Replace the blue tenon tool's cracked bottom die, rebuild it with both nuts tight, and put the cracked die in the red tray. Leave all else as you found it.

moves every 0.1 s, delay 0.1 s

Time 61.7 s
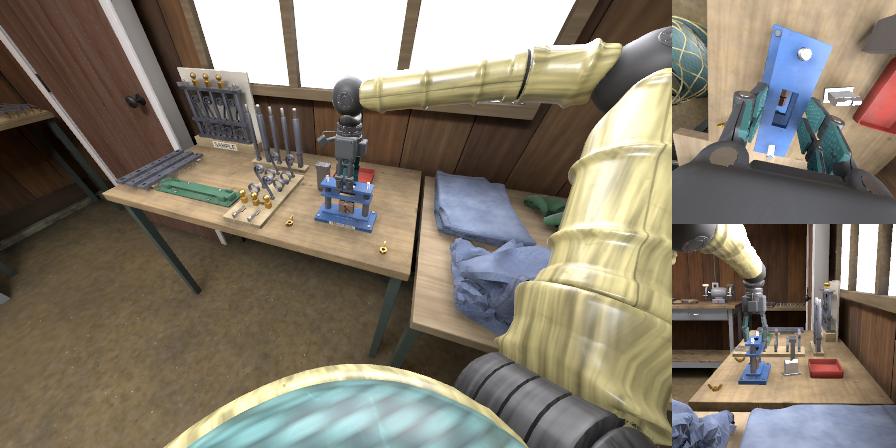C542 R509588395500600500532500595049e617512344 E479542

R499481500
R500477499
R500479499500500500500e501497497
R499487500
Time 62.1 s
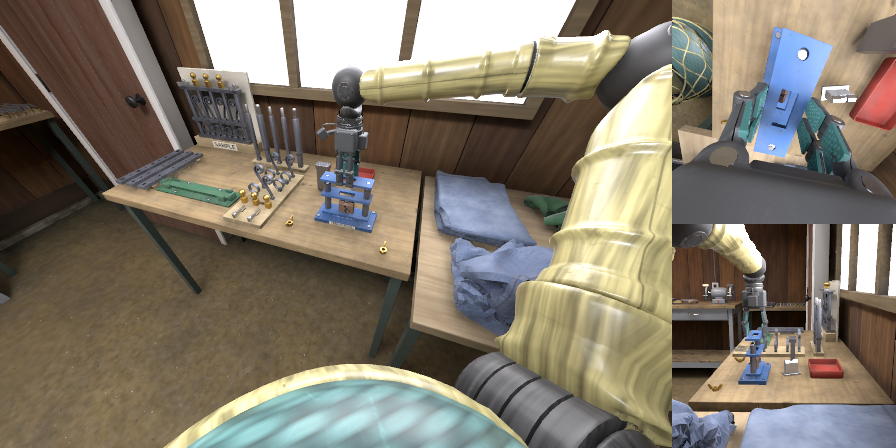C542 R510582395500600500532500595049e616510342 E479542

hold
hold
R500498499
hold
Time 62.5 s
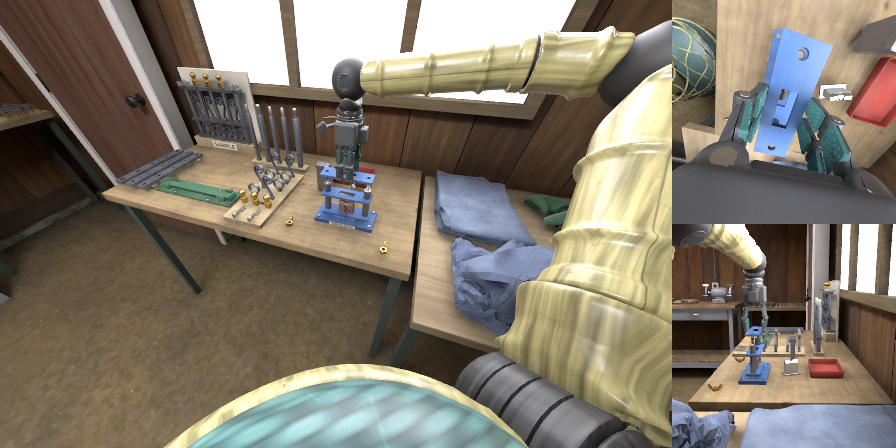C542 R509579395500600500532500595049e617510342 E479542

hold
hold
R500498499
hold
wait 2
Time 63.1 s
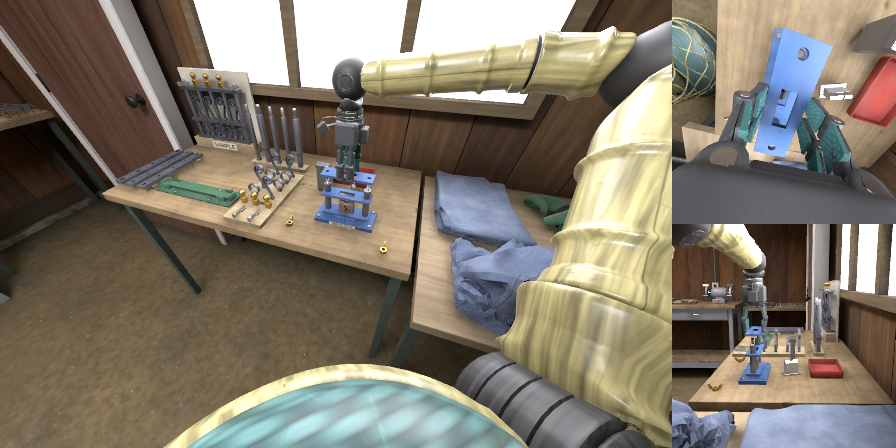C542 R510579395500600500532500595049e617510342 E479542

R502489502500502500500
R505483506500506500500
R513493516500514500500
R521512527500521500500
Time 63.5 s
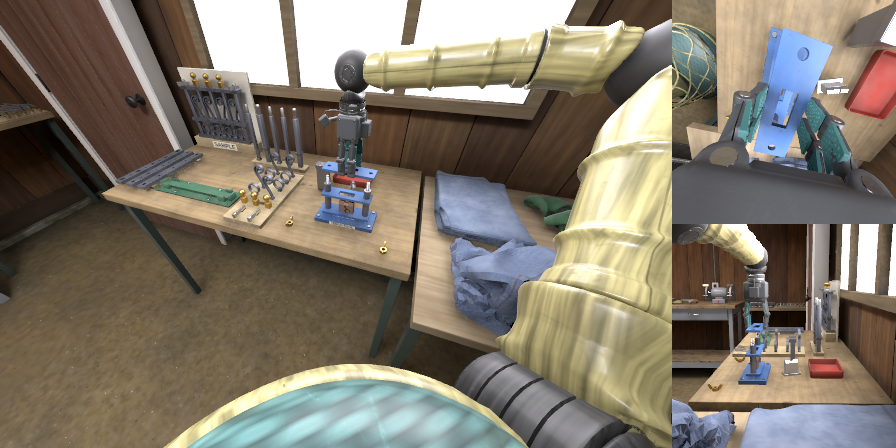C542 R511575397500600500538500592049e617509341 E479542

R528523535500527500500e508512503
R530526537500529500500e507513504
R530526537501530500500e505511504
R529525537501530499500e502510504
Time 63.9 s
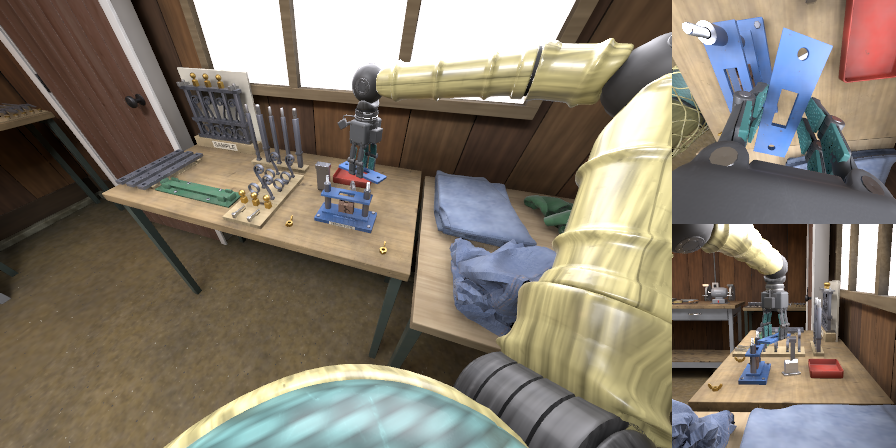C542 R523586412500600499572501570049e619513342 E479542

R530525537501530499500e500510506
R530526538501530500500
R530526538501530500500
R530526537501530499500
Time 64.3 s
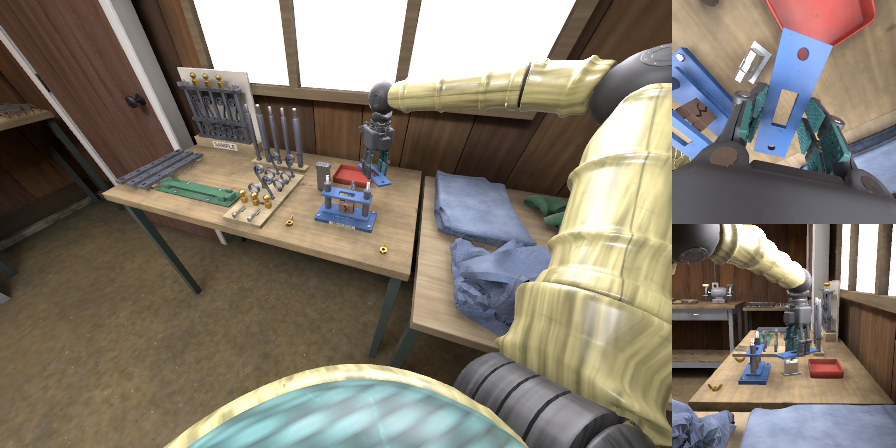C542 R536597428499600499595501531049e620517344 E479542

R529525538501530499500e493511511
R529525537501529500500e493513512
R528524534501528500500e492512512
R524522530501524500500e492511511
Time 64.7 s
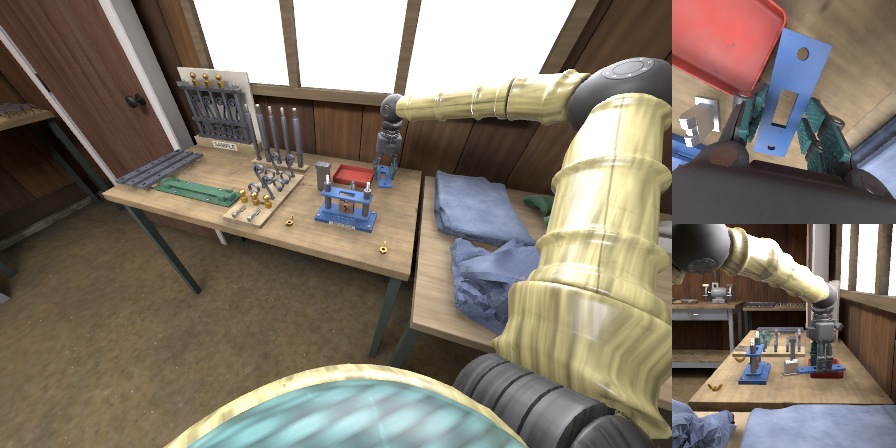C542 R550609445500600499599500487049e617522349 E479542

R515521519501516499500e493509509
R506519508501507499500e496508506
R501514501
R500509499
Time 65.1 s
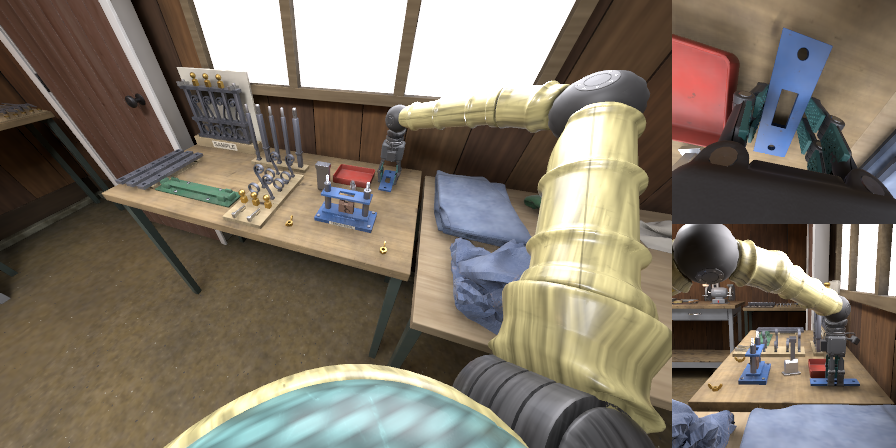C542 R555619452500600500595500468049e614526353 E479542

R499503499500500500500
hold
hold
R500498500
hold
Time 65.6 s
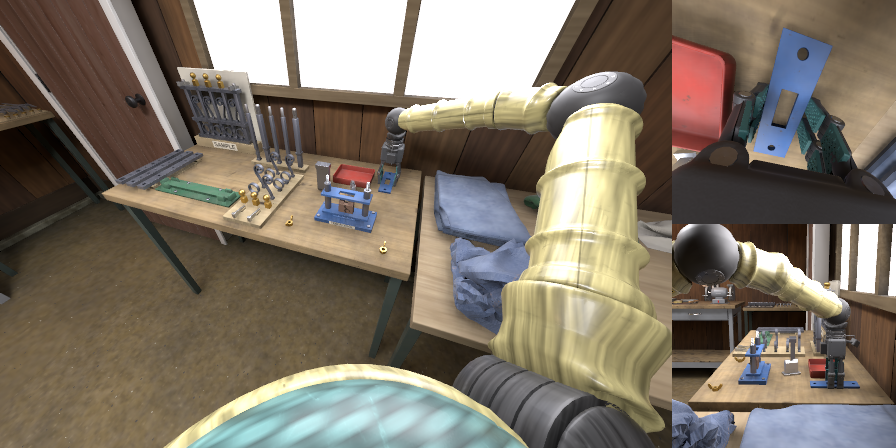C542 R555620452500600500595500468049e614527353 E479542

hold
hold
R499500499500500500514
hold
hold
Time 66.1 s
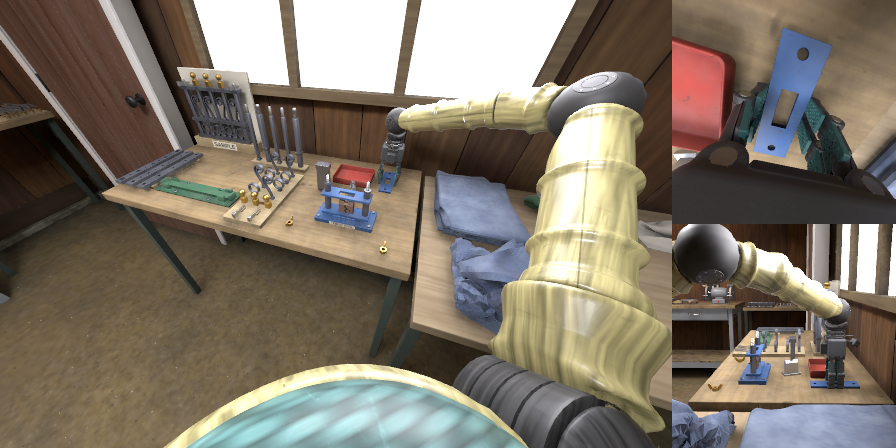C542 R555620452500600500595500468054e614527353 E479542

hold
hold
R499492498500499500500
R497482496500498500500
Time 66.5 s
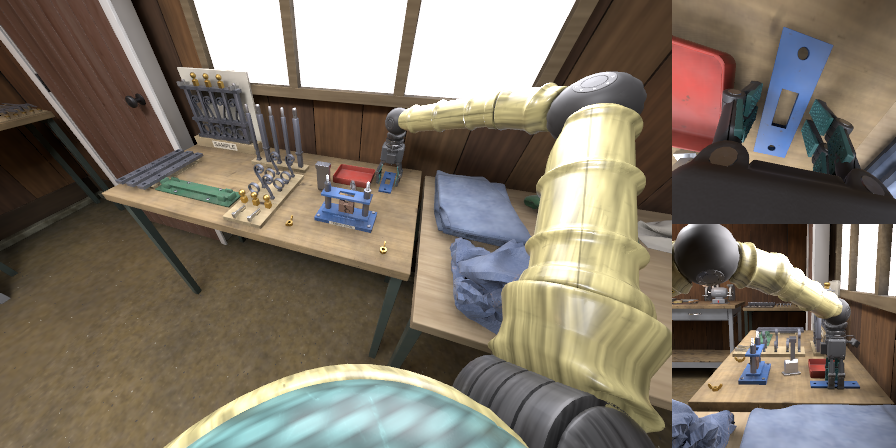C542 R555620452500600500595500468064e614527353 E479542

R492474486500491500500
R486471473500481500480e514490486
R482470464500474500500e518491483
R481470460500471500500e518491483
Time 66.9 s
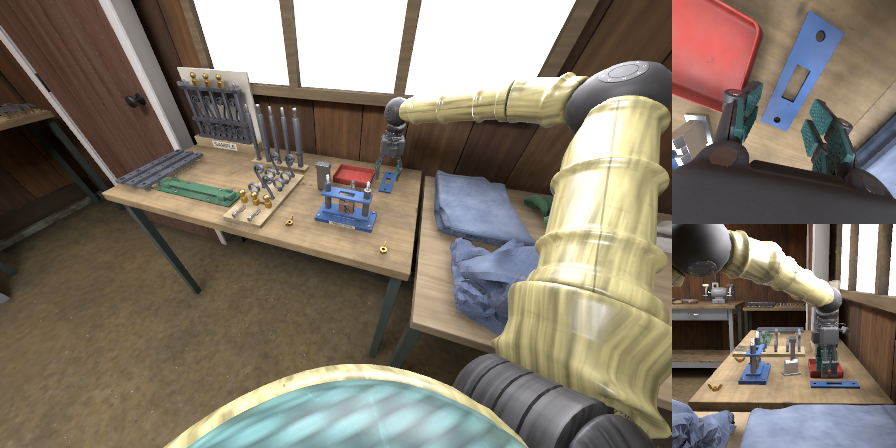C542 R551609444500600501599500487056e617523349 E479542

R480469459499471500500e516491483
R479469458499470500500e514492484
R479469458499470500500e513493485
R480469459499471500500e511494487
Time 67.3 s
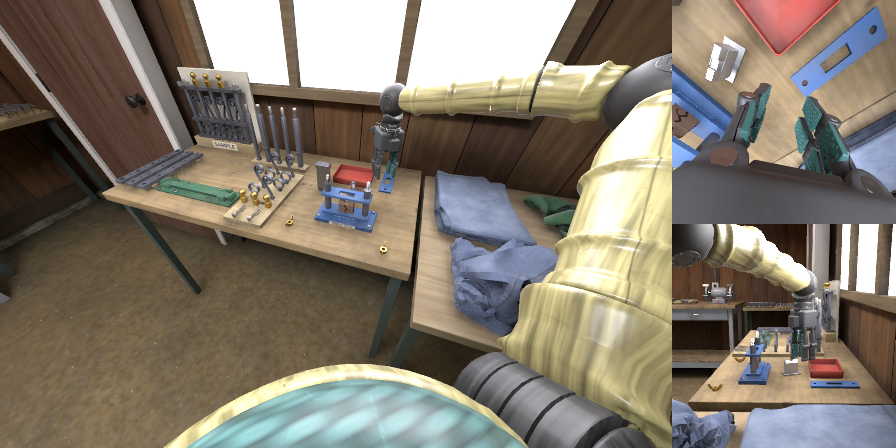C542 R543596426500600501595500531044e625519342 E479542

R480469459499470500500e509493488
R479469458499470500500e507493489
R479469458499470500500e506493490
R480470459499470500500e504494492
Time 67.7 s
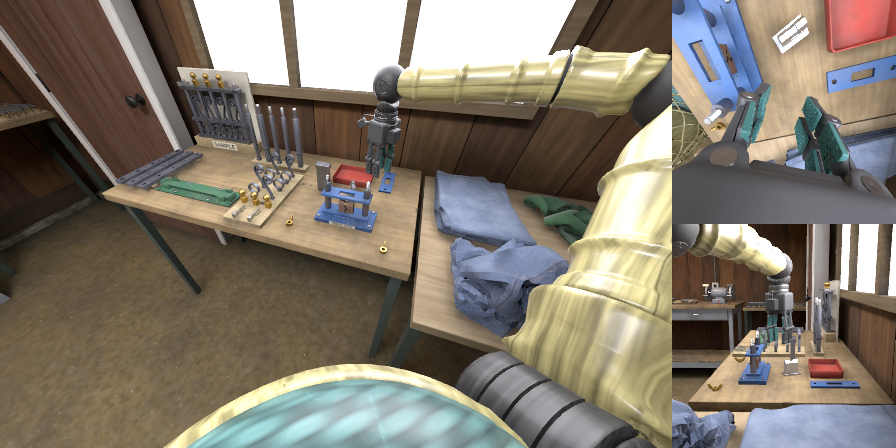C542 R534583409500600501572499569044e629516336 E479542

R481476461499472500500e503495494
R482486464499474500500e502497496
R486508472499480500500e501504501
R492532483499488500500e502511506
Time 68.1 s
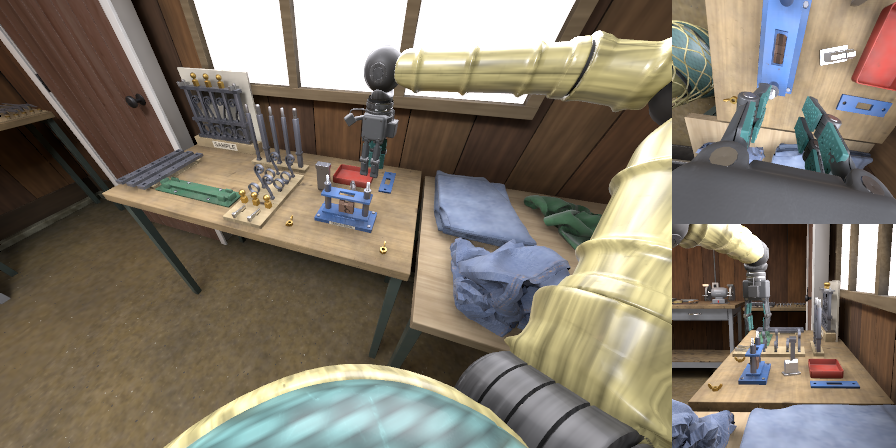C542 R526575393500600501539499592044e631514333 E479542

R496543493e502514508
R498539498e501513508
R499527499
R500516499500500500464
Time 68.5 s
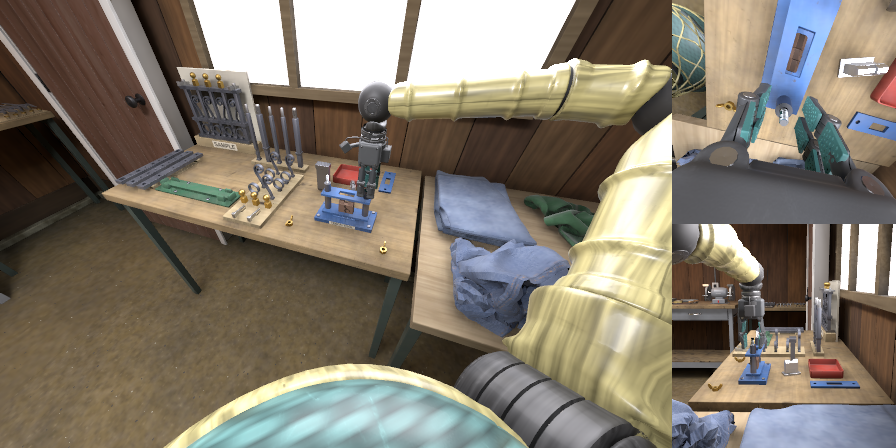C542 R525591389500600500533500595044e631519335 E479542

R500508499
hold
hold
hold
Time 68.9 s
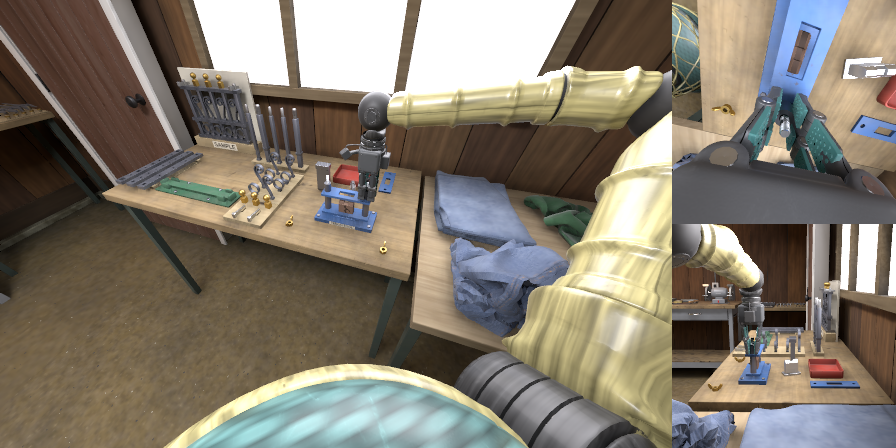C542 R525594389500600500533500595017e631520336 E479542

R500493500
R500484500
R499474500
R499467500
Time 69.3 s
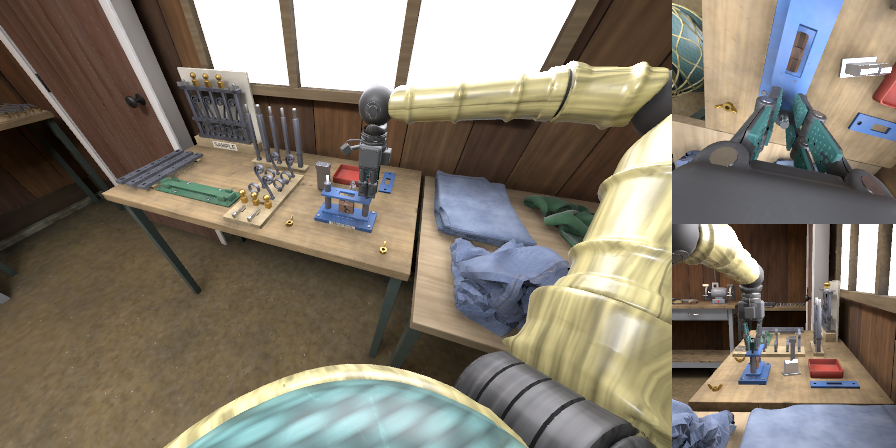C542 R525590389500600500533500595016e631519335 E479542

R499470500e499493496
R499479499
R500489500
hold
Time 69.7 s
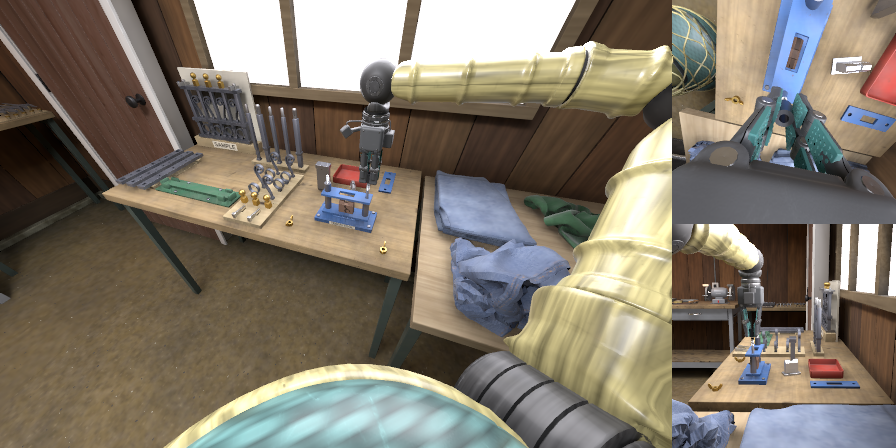C542 R525579389500600500533500595016e631516334 E479542

hold
hold
hold
R506496496
R514495491
